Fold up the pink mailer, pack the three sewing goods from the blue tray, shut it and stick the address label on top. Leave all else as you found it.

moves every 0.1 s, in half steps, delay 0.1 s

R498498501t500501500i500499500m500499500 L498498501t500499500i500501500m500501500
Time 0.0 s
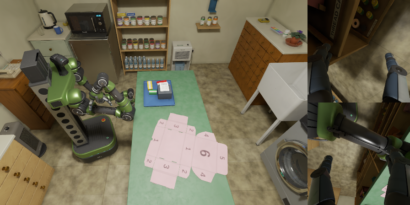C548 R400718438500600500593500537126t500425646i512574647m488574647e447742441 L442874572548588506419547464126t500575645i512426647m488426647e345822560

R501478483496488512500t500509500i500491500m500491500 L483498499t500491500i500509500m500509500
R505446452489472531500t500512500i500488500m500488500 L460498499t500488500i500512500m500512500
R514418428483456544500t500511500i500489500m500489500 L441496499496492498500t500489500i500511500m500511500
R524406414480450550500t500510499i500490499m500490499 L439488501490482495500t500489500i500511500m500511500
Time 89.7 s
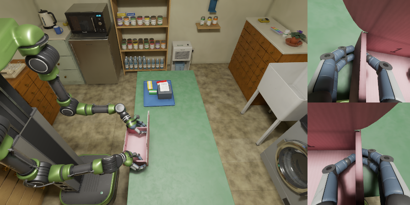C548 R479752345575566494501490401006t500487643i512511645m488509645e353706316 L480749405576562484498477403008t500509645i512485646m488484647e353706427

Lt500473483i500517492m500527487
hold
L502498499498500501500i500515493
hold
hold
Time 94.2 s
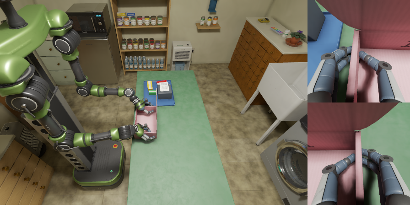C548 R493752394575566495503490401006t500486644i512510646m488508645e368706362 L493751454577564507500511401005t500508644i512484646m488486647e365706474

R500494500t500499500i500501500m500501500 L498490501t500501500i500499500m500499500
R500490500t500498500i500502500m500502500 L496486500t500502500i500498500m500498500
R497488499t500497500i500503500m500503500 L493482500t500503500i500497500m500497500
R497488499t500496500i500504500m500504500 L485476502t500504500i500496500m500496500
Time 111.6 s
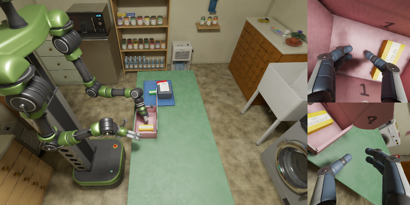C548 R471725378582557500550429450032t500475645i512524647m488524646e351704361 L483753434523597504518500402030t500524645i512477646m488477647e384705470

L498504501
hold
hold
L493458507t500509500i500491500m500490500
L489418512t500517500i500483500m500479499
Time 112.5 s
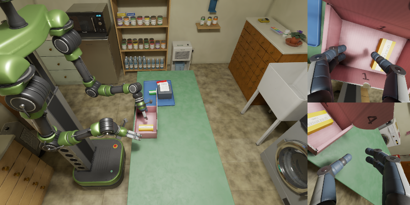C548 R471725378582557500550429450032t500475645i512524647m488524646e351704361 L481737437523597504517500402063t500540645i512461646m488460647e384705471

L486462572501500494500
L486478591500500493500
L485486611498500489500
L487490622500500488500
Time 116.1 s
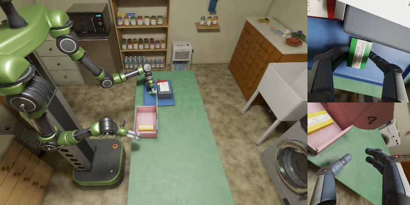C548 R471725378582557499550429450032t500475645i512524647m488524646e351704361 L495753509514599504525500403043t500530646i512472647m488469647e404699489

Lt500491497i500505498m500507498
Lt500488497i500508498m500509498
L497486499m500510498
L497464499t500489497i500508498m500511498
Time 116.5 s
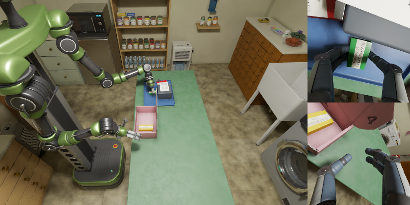C548 R471725378582557499550429450032t500475645i512524647m488524646e351704361 L495753509514599503525500403041t500528645i512472646m488469646e404699489

L494438490i500509498
L485422472501500497500
L476414451501502494500
L467414433500502493500
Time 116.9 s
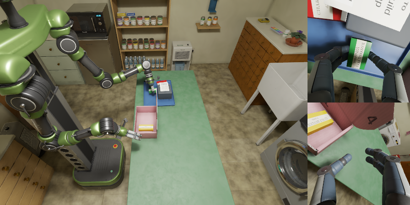C548 R471725378582557499550429450032t500475645i512524647m488524646e351704361 L493742505515599504525500403040t500528645i512472646m488470646e401700487

L460424417500504493500
L452442405499504491500
L447464394501506490500
L444480384500506488500
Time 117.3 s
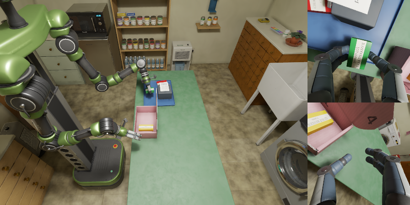C548 R471725378582557499550429450032t500475645i512524647m488524646e351704361 L485730487521598504522499403040t500528645i512472646m488470646e392704481

L445490374498506489500
L450496368
L464500364499504498500
L482504362500504507500
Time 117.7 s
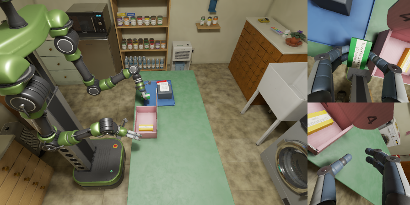C548 R471725378582557499549429450032t500475645i512524647m488524646e351704361 L478730468525597503520498402040t500528645i512472646m488470646e380706475

L496506366500504512500
L504508370500504514500
L507514387499504513500
L507526406497502511500
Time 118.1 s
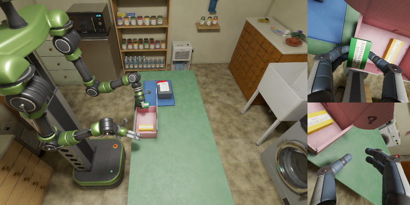C548 R471725378582557499550429450032t500475645i512524647m488524646e351704361 L479732446518598503518500402040t500528645i512472646m488470646e385705472

L509544431498502508500
L511566450
L513578468
L513580480
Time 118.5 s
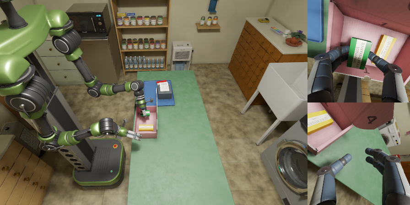C548 R471725378582557500550429450032t500475645i512524647m488524646e351704361 L481742435514599503517500402040t500528645i512472646m488470646e388705470

L510572489
L504560495
L500542500
hold
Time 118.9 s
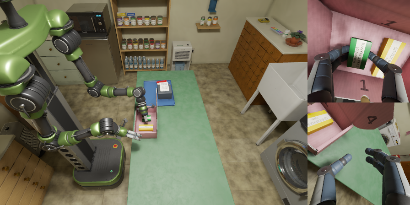C548 R471725378582557500550429450032t500475645i512524647m488524646e351704361 L482753434514599503517500401040t500528645i512472646m488470646e388705470

hold
L498500501
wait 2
L498494501t500495499i500504499m500506499
L498488501t500499500i500500501m500500501
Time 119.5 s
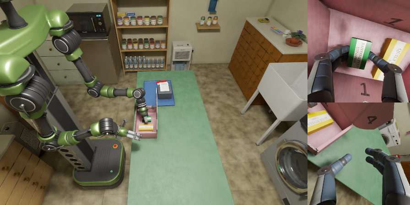C548 R471725378582557500550429450032t500475645i512524647m488524646e351704361 L482754434514599503517500401040t500528645i512472646m488470646e388705470

L498484501t500501500i500498500m500498500
L498480501t500502500i500497500m500497500
L497468502t500504500i500496500m500497500
L494452506t500504500i500496500m500497500
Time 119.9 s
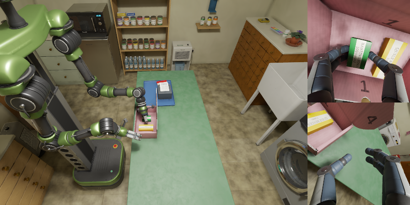C548 R471725378582557500550429450032t500475645i512524647m488524646e351704361 L482750434514599502517500401046t500531645i512469646m488467647e388705470

L491430513t500504500m500498500
L489414521500498500500t500503500i500497500m500499500
L489414531499494498500t500503500
L488428545498488497500
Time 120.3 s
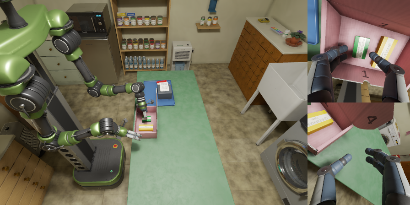C548 R471725378582557500550429450032t500475645i512524647m488524646e351704361 L481737437515599502518500402053t500535645i512466646m488465647e388705470

L487452565499480494500
L487468584497472492500
L485482604495464489500
L487488619494458487500
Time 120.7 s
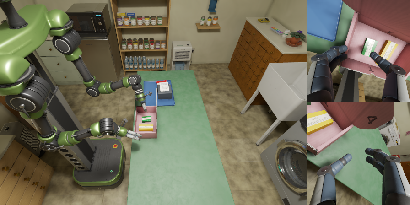C548 R471725378582557500550429450032t500475645i512524647m488524646e351704361 L479731450518598503532497405054t500536645i512465646m488465647e382706473

L495492624495456489500
L504494620497454492500t500500501
L521496612498452497500
L537498604497452499500
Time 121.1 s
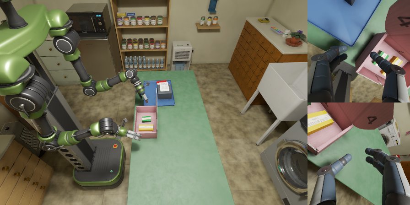C548 R471725378582557500550429450032t500475645i512524647m488524646e351704361 L479730471522597505556492418054t500536646i512465646m488465647e376706474

L550498598497452502500
L554498594496454505500
L556498593494452506500
L557498591495452508500
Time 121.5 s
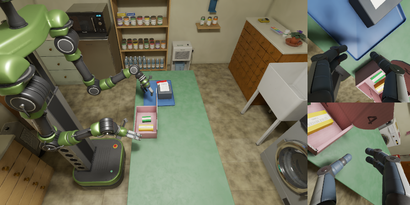C548 R471725378582557500550429450032t500475645i512524647m488524646e351704361 L488730487518598508577491437054t500536646i512465646m488465647e385705477

L558498593496452505500
L558498593497454507500
L557498591496454505500
L557496591494454506500
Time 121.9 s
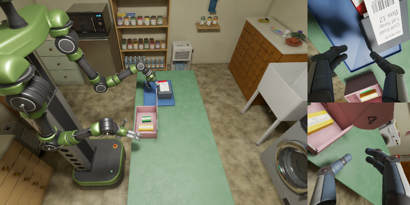C548 R471725378582557500550429450032t500475645i512524647m488524646e351704361 L498730503511599509592493461054t500536646i512465646m488465647e397702482

L557498591496452505500
L557498591497452507500
L557498591497452507500
L556496590496454505500
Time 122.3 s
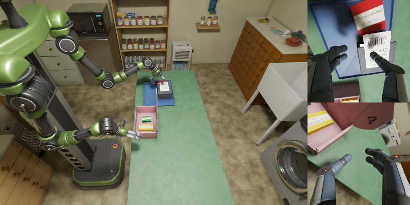C548 R471725378582557500550429450032t500475645i512524647m488524646e351704361 L508730519504600508599497488054t500536646i512465646m488465647e410697488

L551500581496460505500
L542506571498466504500
L531520554498472504500
L524536542498478501500
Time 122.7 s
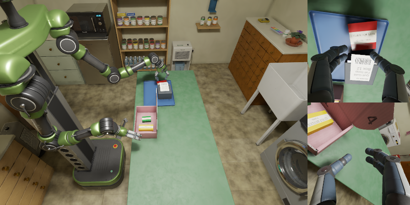C548 R471725378582557499550429450032t500475645i512524647m488524646e351704361 L516731532500600506599500510054t500536646i512465646m488465647e420690494

L516562525500486500500
L509580514
L501566502
L497536499
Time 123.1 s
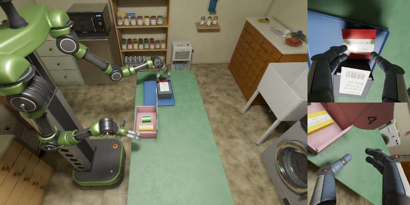C548 R471725378582557499550429450032t500475645i512524647m488524646e351704361 L518743536499600505599501516054t500536646i512465646m488465647e422688496

hold
hold
hold
hold
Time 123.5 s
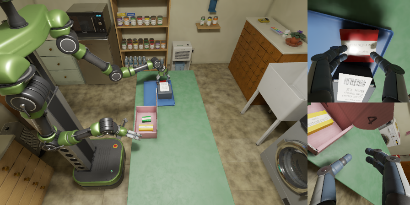C548 R471725378582557499550429450032t500475645i512524647m488524646e351704361 L518745536499600506599500516054t500536646i512465646m488465647e422688496

hold
L500500500t500504500i500496500m500496500
L500504500500498500500t500512500i500487500m500488500
L503506501t500520500i500479500m500480500
L503508501t500525500i500474500m500474500
L501508502t500521500i500479500m500478500
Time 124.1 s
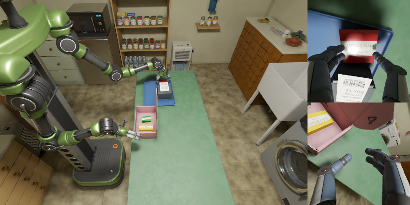C548 R471725378582557499550429450032t500475645i512524647m488524646e351704361 L519746536499600506599500517082t500550646i512451647m488451647e422688496

L500510500500498500500t500513499
L500516500t500506499
L499526498
L499532498
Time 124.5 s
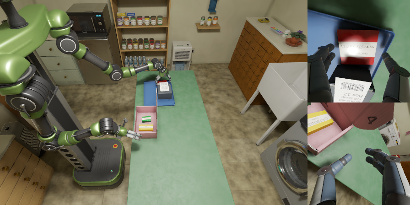C548 R471725378582557499550429450032t500475645i512524647m488524646e351704361 L519748536499600505598500518116t500567646i512434647m488434647e423687496

L497532499
L497522499
hold
hold
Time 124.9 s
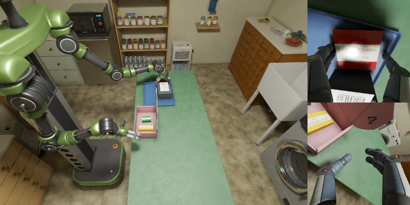C548 R471725378582557499550429450032t500475645i512524647m488524646e351704361 L519753536499600506598500518116t500567645i512434647m488433647e423687496

hold
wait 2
Lt500496500i500503500m500503500
Lt500488500i500511500m500511500
Lt500488500
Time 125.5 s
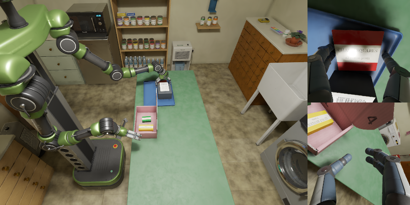C548 R471725378582557499550429450032t500475645i512524647m488524646e351704361 L519754536499600506598500518109t500563646i512438647m488437647e423687496

Lt500489500i500511500m500510500
Lt500501500i500499500m500503500
Lt500498500i500501500m500499500
Lt500492501i500504501m500503501
Lt500486501i500509501m500507501
L497496499t500486501i500511501m500510501
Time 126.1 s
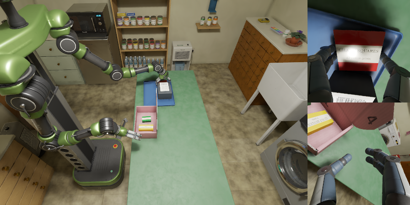C548 R471725378582557499550429450032t500475645i512524647m488524646e351704361 L519754536499600506598500518096t500555646i512442647m488443647e423687496

L496484500i500512501
L489468505m500511501
L469450510500502500500i500512501
L446438515500504500500
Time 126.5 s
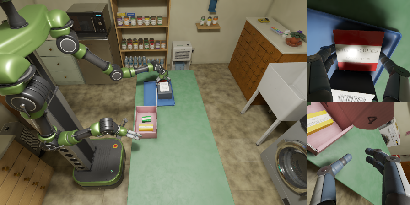C548 R471725378582557499550429450032t500475645i512524647m488524646e351704361 L518751537499600506598500518094t500555646i512443647m488444647e421688496

L420426515500510500500
L404420508500514500500
L407428495500518500500
L421444483500520500500
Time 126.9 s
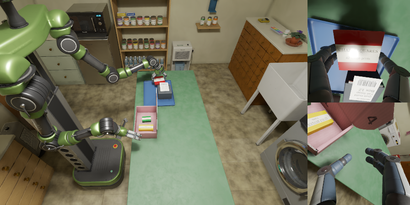C548 R471725378582557499550429450032t500475645i512524647m488524646e351704361 L505739539500600506599500512094t500555646i512443647m488444647e410695494

L440460464500526500500
L453472447502532499500
L460480426503538498500
L465486411502542496500
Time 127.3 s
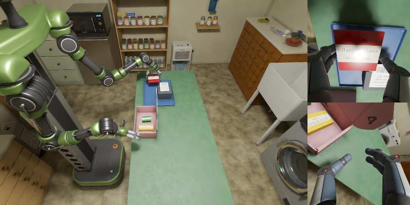C548 R471725378582557499550429450032t500475645i512524647m488524646e351704361 L495732531502600507600498493094t500555646i512443647m488444647e402700490

L467488403502546496500
L469488401502546496500
L469490401502546496500
L469490401501546494500
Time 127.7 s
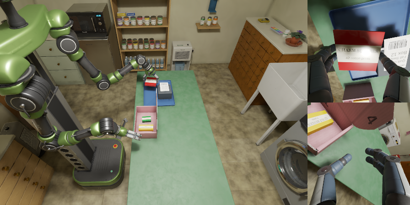C548 R471725378582557499550429450032t500475645i512524647m488524646e351704361 L490730516506600508595497470094t500555646i512443647m488444647e394703484

L469490401501548494500
L469490401501548494500
L469490401502548496500
L470490403502546496500
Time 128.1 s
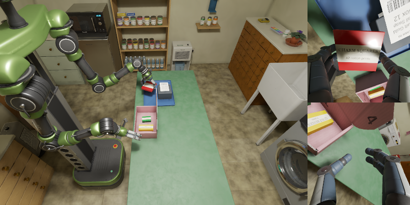C548 R471725378582557499550429450032t500475645i512524647m488524646e351704361 L485729500511599507583494445094t500555646i512443647m488444647e387705479

L468490404502546496500
L468490404502546496500
L469490401502548496500
L471490400502548496500
